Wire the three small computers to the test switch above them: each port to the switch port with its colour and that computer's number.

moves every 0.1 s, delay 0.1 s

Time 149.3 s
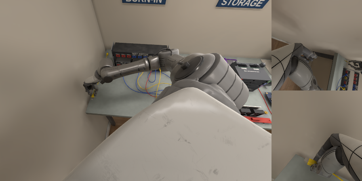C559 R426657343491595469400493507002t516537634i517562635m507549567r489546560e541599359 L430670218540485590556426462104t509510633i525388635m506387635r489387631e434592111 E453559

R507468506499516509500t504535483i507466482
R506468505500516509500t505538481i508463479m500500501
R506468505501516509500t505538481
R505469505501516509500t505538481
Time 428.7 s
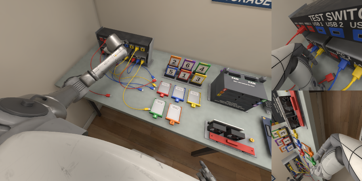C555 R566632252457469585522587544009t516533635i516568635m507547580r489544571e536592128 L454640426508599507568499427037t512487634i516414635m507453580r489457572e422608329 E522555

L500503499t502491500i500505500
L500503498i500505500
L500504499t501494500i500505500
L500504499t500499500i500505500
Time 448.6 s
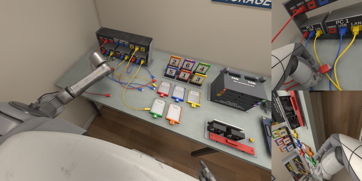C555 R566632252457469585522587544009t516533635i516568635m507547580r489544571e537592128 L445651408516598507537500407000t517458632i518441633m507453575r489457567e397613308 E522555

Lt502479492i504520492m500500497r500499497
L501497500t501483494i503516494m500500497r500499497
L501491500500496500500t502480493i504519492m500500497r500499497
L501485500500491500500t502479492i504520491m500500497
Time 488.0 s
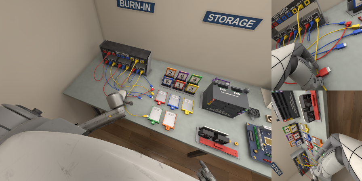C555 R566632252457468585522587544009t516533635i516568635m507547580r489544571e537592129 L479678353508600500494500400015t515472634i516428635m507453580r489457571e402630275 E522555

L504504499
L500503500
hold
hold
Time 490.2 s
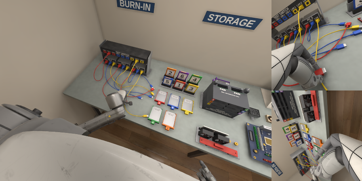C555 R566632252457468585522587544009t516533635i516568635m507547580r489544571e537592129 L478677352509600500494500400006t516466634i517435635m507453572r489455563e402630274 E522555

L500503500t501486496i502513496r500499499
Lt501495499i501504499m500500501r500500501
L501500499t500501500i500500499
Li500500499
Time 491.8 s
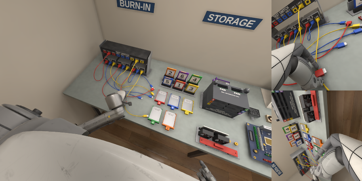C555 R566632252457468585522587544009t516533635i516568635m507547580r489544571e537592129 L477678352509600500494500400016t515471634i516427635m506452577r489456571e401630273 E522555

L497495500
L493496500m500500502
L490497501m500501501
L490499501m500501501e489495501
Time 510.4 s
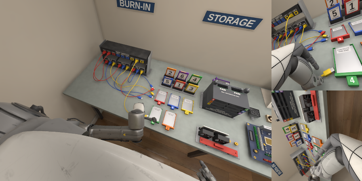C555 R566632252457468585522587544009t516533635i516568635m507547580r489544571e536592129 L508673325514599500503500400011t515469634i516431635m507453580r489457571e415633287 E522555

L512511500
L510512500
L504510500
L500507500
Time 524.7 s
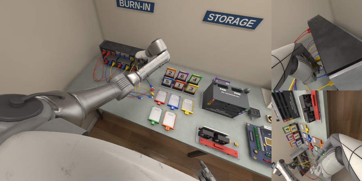C555 R565632252457468585522587544009t516533635i516568635m507547580r489544571e536592128 L507643415504599514595501468000t521441625i515420637m507451567r489453560e478604329 E522555

L495502473t503473479e488519486
L496502476t503473480
L497502485t503473480
L499501494t503473480
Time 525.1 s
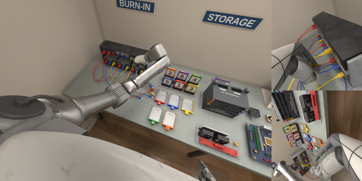C555 R566632252457468585522587544009t516533635i516568635m507547580r489544571e536592128 L505644404504599515595501468000t521441625i515420637m507451567r489453560e473613323 E522555

Lt503475482i516569460
Lt501481487i513565467m500500499r500500499
Lt500487492i512559474m500499498r500499498
Lt499493497i510553481
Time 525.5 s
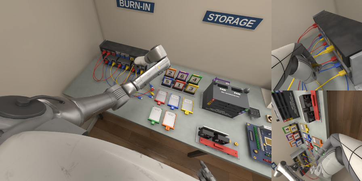C555 R566632252457468585522587544009t516533635i516568635m507547580r489544571e536592128 L505644403504599514595501468000t521441625i515420637m507451567r489453560e473613322 E522555

Lt498496499i508547485
Lt499493497m500501501r500500501
Lt500487494m500501502
Lt502480491r500501501
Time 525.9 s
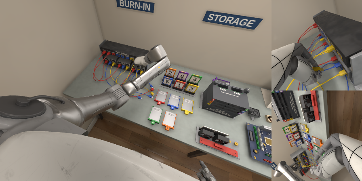C555 R566632252457468585522587544009t516533635i516568635m507547580r489544571e536592128 L505644403504599514595501468000t518456632i516432637m507450565r489453559e473613322 E522555

Lt502477490
Lt502477490i506533485
Lt502477490
Lt502477490
Lt502477490
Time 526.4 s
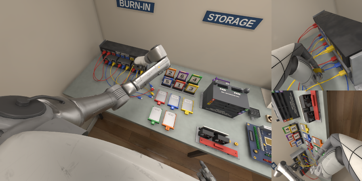C555 R566632252457468585522587544009t516533635i516568635m507547580r489544571e536592128 L505644403504599514595501468000t517459633i517434637m507451567r489453560e473613322 E522555

L499499497501501500500t502479492i506531487
L498501489502504500500t501481493i505529488
L496503480502507499500t501483493i505527489
L494505472504510498500t501482493
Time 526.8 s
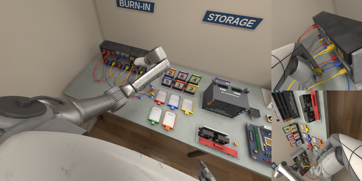C555 R565632252457468585522587544009t516533635i516568635m507547580r489544571e536592128 L505645400504599516593502464001t517460633i517434637m507451567r489453560e471615320 E522555

L493506467505513497500t502478491i505531487
L493507464505515497500t503475489i507534484e465527469
L493508463505515497500t503471487i507537482e462524468
L492510463505515496500t504468485i508540480e462522466
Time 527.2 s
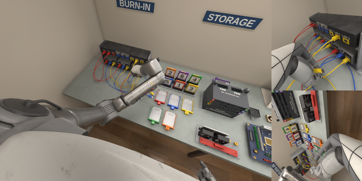C555 R566632252457468585522587544009t516533635i516568635m507547580r489544571e536592128 L503647386512597522584502446001t517460633i517435637m507451567r489453560e459627308 E522555

L493511463505516495500t504465482i509542476e461519464
L494513464505516495500t504465482i509542477e460515465
L493515466505515495500t504466483e459510466
L494516468504516495500t504467483e457506467
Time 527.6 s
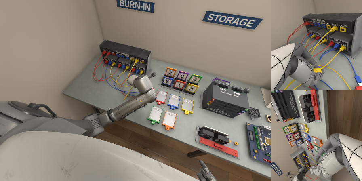C555 R566632252457468585522587544009t516533635i516568635m507547580r489544571e536592128 L501652370524594525569502427000t517459633i516434637m507451567r489453560e441635292 E522555

L494518470504516494500t504467483e457503469
L495520472504516494500t504467483e456500470
L495521473504515493500t504467483e457495473
L495523474503515493500t504467484
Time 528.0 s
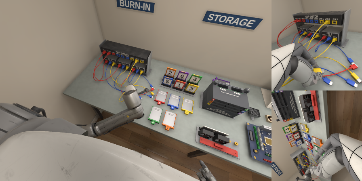C555 R566632252457468585522587544009t516533635i516568635m507547580r489544571e536592129 L499660357538590524549502413000t517459633i516434637m507451567r489453560e423637279 E522555

L495524476503515493500t504467484
L495524480502514494500t504467483
L496523484501512495500t504467483
L497521490501509496500t504467483e480492493
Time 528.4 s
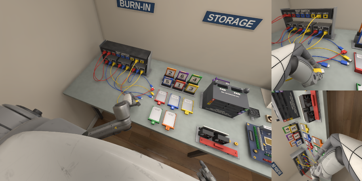C555 R566632252457468585522587544009t516533635i516568635m507547580r489544571e537592129 L498671347550585517530502405000t517459633i516434637m507451567r489453560e407634269 E522555

L498519494501507496500t504467483e486494497
L499515496501505497500t504467484
L499510498500503499500t503471486i508539480
L499505499t502475489i507535483
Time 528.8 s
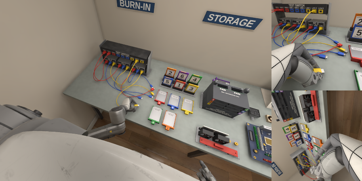C555 R566632252457468585522587544009t516533635i516568635m507547580r489544571e537592129 L498678343556582513520502402000t517459633i516434637m507451567r489453560e401631266 E522555

Lt501483493i505527489m500500499r500499499
Lt500486495i504523491
Lt501486495m500500501
Lt501485495m500500501r500501501
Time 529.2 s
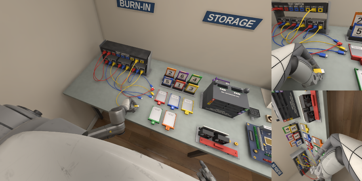C555 R566632252457468585522587544009t516533635i516568635m507547580r489544571e537592129 L498679343556582513520502402002t517461633i517435637m507451566r489453559e400631266 E522555

Lt501484495i504522492
L501499501t501483494
Lt501483494i504521492
Lt501483494
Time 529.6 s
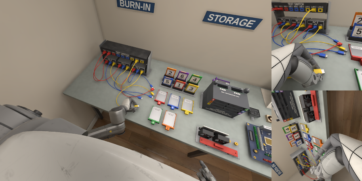C555 R566632252457468585522587544009t516533635i516568635m507547580r489544571e537592129 L498679344556582513520502402002t517461634i517435637m507451567r489454560e400631266 E522555

L500500500t502483494
Lt501483494
Lt501484495i502519493
Lt500493498i500509497
Lt500501500i501500500
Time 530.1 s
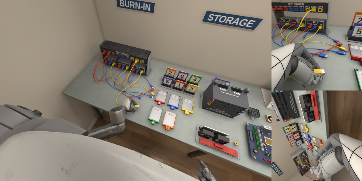C555 R566632252457468585522587544009t516533635i516568635m507547580r489544571e537592129 L498679344556582513520502402002t517461634i518435637m507451567r489454560e401631267 E522555

Li501499500
Lt500501500
Li500499500
Lt500502500
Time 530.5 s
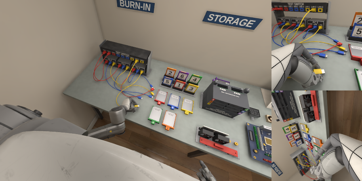C555 R566632252457468585522587544009t516533635i516568635m507547580r489544571e537592129 L498679344556582513520502402005t516463634i519433637m507451567r489454560e401631267 E522555

Lt499506500i499495499m500501502r500501502
Li498495499m500502507r500501505
Li498497499m500502508r500503507
Lt500501500m500501508r500502507
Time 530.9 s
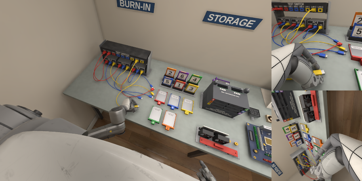C555 R566632252457468585522587544009t516533635i516568635m507547580r489544571e537592129 L498679344556582513520502402011t516468634i518429636m507452570r489455562e401631267 E522555

Li499501500m500500505r500501506
Li500501500
L500499500m500500502r500500502
L500498500m499500502
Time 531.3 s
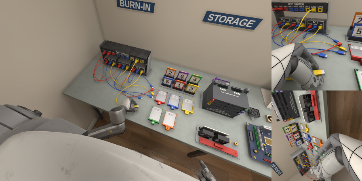C555 R566632252457468585522587544009t516533635i516568635m507547580r489544571e537592129 L498679344556582513520502402012t515469634i516429636m507453578r489456570e401631267 E522555

L500495500
L500493500t500501501i500501500
L499493500499500504500t500499500i500504499
L497493500498499510500i500501499
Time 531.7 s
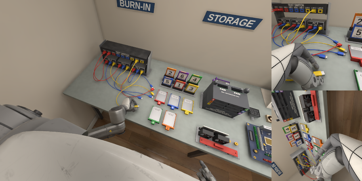C555 R566632252457468585522587544009t516533635i516568635m507547580r489544571e537592129 L498677344555582513520502402012t515469634i517429636m506453580r489457571e400631267 E522555

L496495499497499514500t500499500
L495496499496500515500i499499500e507500520
L495496499496500515500e509501521
L495495499496499515500e512502518
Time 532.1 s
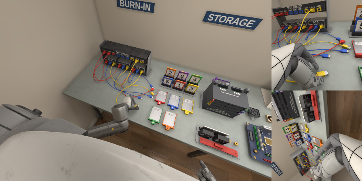C555 R566632252457468585522587544009t516533635i516568635m507547580r489544571e536592129 L495675343540591510520501402010t515469634i517431635m506453580r489457571e402631273 E522555

L496495498496499515500
L496495499496499515500
L497497499497500511500
L499499499498500505500
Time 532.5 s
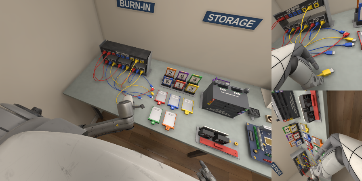C555 R566632252457468585522587544009t516533635i516568635m507547580r489544571e537592129 L492674342518598505522501402011t515469634i516430635m506453580r489457571e408632280 E522555

hold
hold
hold
L505501501499500507500i501500500
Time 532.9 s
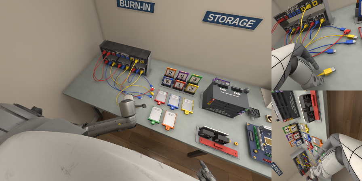C555 R566632252457468585522587544009t516533635i516568635m507547580r489544571e537592129 L492673342514599503522500402011t515469634i516430635m506453580r489457571e409632281 E522555

L510503503497500513500
L513503503496500515500
L512503503497500514500
L508506502498500509500i499500500
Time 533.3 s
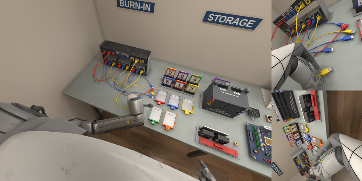C555 R566632252457468585522587544009t516533635i516568635m507547580r489544571e536592128 L495675343496600499522500402011t515469634i517430635m506453580r489457571e419634286 E522555

L503509500e507500506
L500507499
L499504500
hold
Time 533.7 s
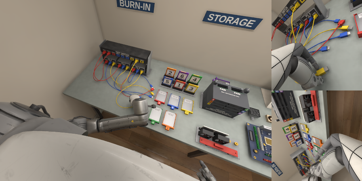C555 R566632252457468585522587544009t516533635i516568635m507547580r489544571e536592129 L496678343491600498522500402011t515469634i517430635m506453580r489457571e424634289 E522555

hold
Lt500498500
Lt501495500i500504500
Lt501495500
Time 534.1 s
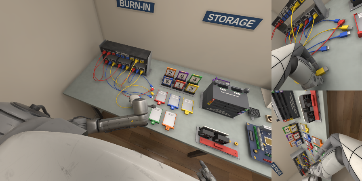C555 R566632252457468585522587544009t516533635i516568635m507547580r489544571e536592128 L496678344491600498522500402010t516468634i517430635m506453580r489457571e424634289 E522555

Lt501495500i500504500
Lt501496500i500504500
Lt500498500i500504500
Lt501493498i501507498
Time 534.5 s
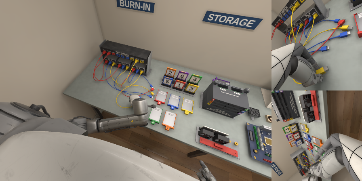C555 R566632252457468585522587544009t516533635i516568635m507547580r489544571e536592128 L496678344491600498522500402003t516463635i517434636m506453580r489457571e424634289 E522555

Lt502478491i504521491m500500497r500500498
Lt504465483i506532483r500500497
Lt505463481i507534481m501500496r500500497
Lt504464482i506535481m501500497r500500497
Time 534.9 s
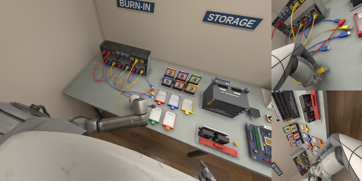C555 R566632252457468585522587544009t516533635i516568635m507547580r489544571e536592128 L496678343491600498522500402000t517461634i518436635m506453577r489457569e424634289 E522555

Lt504464482m500500497r500500497
Lt504464482m500500497r500500497
Lt505464482m500500497r500499497
Lt505464482m500500497r500499497
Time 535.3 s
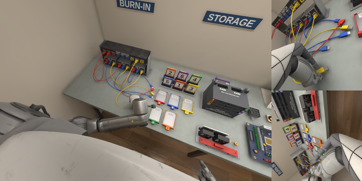C555 R566632252457468585522587544009t516533635i516568635m507547580r489544571e536592128 L496678344491600498522500402000t517461634i518437635m507453573r489456565e424634289 E522555

Lt505464482m500500497r500499497
Lt505464482m500500497
L499500499t505464482m500499497r500499498
Lt505464482
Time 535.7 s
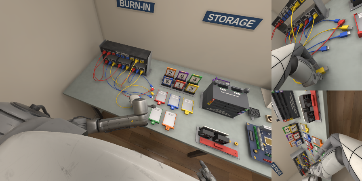C555 R566632252457468585522587544009t516533635i516568635m507547580r489544571e536592128 L496678343491600498522500402000t517461634i518437635m507453570r489455562e424634289 E522555

Lt505464482r500498499
Lt505464482m500499499
Lt505464482
Lt505464482
L499494500t505464482
L498485502501498498500t505464482
